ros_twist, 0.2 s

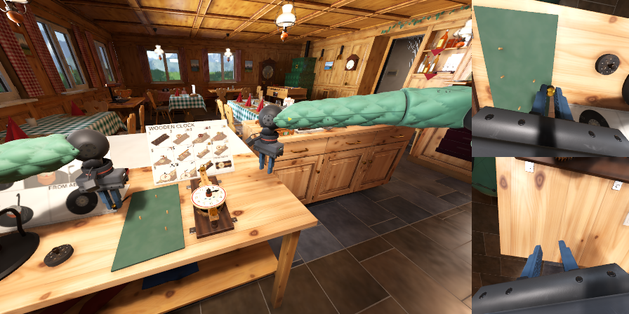R 708 -191 152, 0 0 -100, 82 57 0, 33. L 592 343 117, 0 0 -100, -12 99 0, 16. Base. Camera 152 -8 495, 89 -9 -45, -10 -99 0

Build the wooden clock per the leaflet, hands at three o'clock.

right_twist: {linear: {x: 0.000, y: 0.000, z: 0.000}, angular: {x: 0.00, y: 0.00, z: 0.00}}
right_gripper: {position: 0.033}
left_twist: {linear: {x: 0.044, y: -0.214, z: 0.095}, angular: {x: 0.01, y: 0.00, z: 0.35}}
left_gripper: {position: 0.000}
cmd_vel: {linear: {x: 0.000, y: 0.000}, angular: {z: 0.00}}
